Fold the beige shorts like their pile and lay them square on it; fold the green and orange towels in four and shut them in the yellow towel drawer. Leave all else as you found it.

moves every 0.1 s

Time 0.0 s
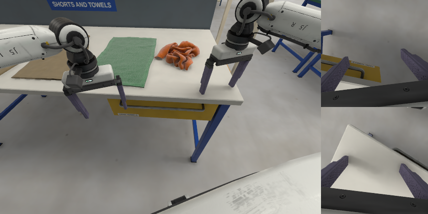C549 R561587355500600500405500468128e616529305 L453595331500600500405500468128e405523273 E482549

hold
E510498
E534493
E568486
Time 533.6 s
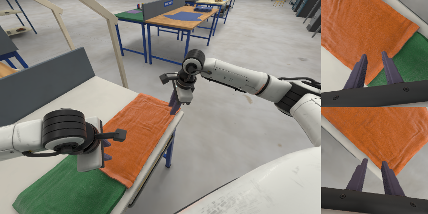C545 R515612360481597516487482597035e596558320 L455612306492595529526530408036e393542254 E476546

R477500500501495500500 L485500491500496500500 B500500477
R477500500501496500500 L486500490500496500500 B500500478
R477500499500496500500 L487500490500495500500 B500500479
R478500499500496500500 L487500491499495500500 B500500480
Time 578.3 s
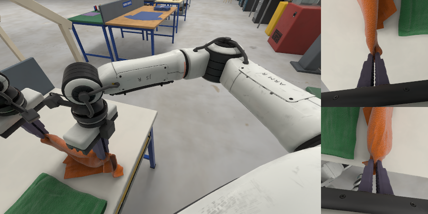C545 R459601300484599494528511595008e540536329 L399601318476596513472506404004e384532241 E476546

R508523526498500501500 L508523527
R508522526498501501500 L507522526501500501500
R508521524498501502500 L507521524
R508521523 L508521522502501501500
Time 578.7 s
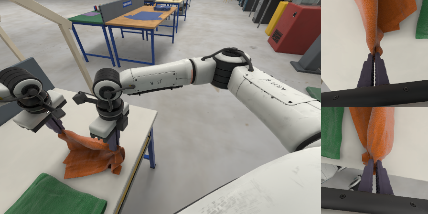C545 R462610310483598491528513595008e548542330 L402609328475596514472507404004e390537251 E476546

R507521521499500501500 L507520521503500502500
R506519520 L506520520503500502500
R506518519499500500500 L505518520
R506518519499500500500 L505517519502500501500
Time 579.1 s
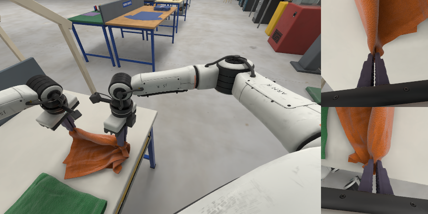C545 R465620320482598490528515595008e552547330 L405619338473595517472509405004e397541258 E476546

R506517518499500501500 L505516519503500501500
R506515518499500501500 L506516517503500501500
R506514517 L506514517502500501500
R505513516499500500500 L505514517502500502500
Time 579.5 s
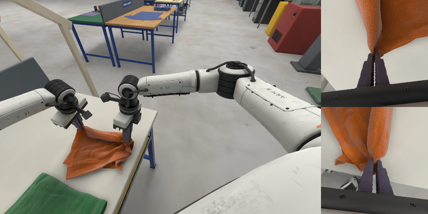C545 R467627328481597488528517594008e554550330 L408626346472594520472512405004e403546263 E476546

R505513516 L504512516502500502500
R505512516 L504512516502500501500
R505511516 L504511516502500501500
R505510516 L505510516502500502500
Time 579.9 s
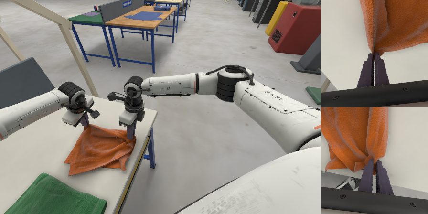C545 R469632335481597487528518594008e554553329 L410631353470593522472514405004e411549268 E476546

R505510515 L504510515502499502500
R505509514 L504509515502499502500
R504506510 L502505510
hold
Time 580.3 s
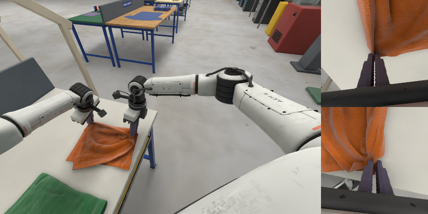C545 R470635341480597487528518594008e554554329 L411635359468592524472515405004e419552272 E476546

hold
hold
R500500500500500500500
hold
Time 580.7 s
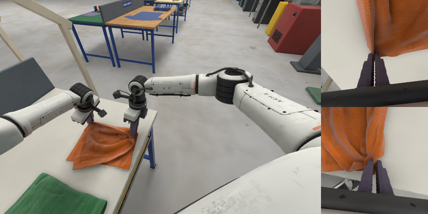C545 R470635341480597486527519594008e555554329 L411635359468592524472515405004e419552272 E476546

hold
hold
R500500500500500500500
hold
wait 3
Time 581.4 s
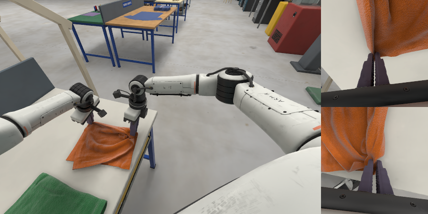C545 R470634341479597486527519594008e555554329 L411635359468592524472515405004e419552272 E476546

R500501500500500500520 L500501501500500500524
hold
hold
L500501500
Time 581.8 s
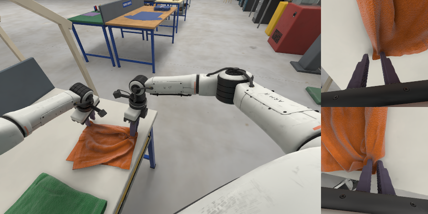C545 R470635341479597486527519594022e555554329 L411635359468592524472515405028e419552272 E476546

hold
hold
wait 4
R501500502500500499500 L500499501
R503499505501500499500 L501497504
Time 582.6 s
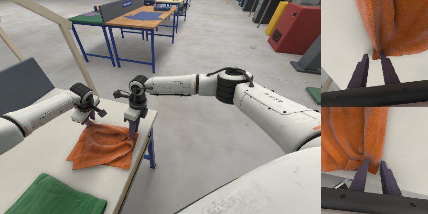C545 R471635341480597486527519594028e555554329 L411635359468592524472515405028e419552272 E476546

R503497507501500499500 L502494507
R503495508 L503493507
R501489505 L502489505
R501480502 L500482501
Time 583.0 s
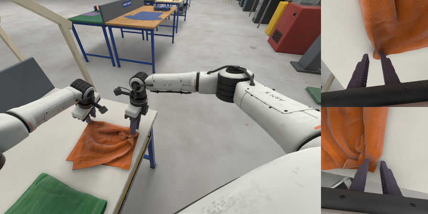C546 R472632344481597487528518594028e555553329 L412632361468592524472515405028e422551273 E476546

R500474499 L499476499
R499472499 L499475498
R499478498501500499500 L499480491499499498500
R500488496502500498500 L499491478498497496500
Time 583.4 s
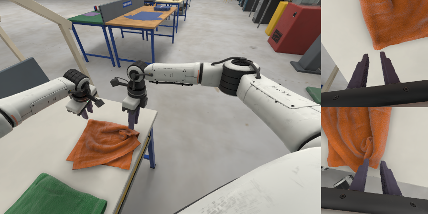C545 R471621343481597488528517595028e556547330 L412622359469592523473515405028e416545272 E476546

R500495494502500497503 L498498470497496495503
R499496494502500497500 L499500467497496495500
R499497494502500498505 L499500467497495495504
R500497494502500498500 L499500467496495495500
